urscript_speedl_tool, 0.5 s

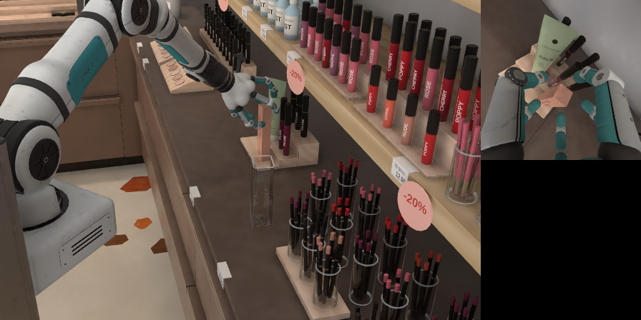R 70 700 1571, 66 64 39, 32 23 -92, 76, tips 0 -46 147, 44 -14 147, 27 37 147, -27 37 147, -44 -14 147. Camera 874, 1 48 88, 100 -1 0

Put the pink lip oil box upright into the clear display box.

speedl(in_tool([0.000, 0.000, 0.000, 0.00, 0.00, 0.00]), a=5)
rq_move(146)
set_thumb([0.000, 0.052, -0.001])
set_index([0.006, -0.002, 0.000])
set_middle([-0.019, -0.027, 0.005])
set_ring([-0.035, 0.047, 0.000])
set_little([-0.057, -0.018, 0.000])
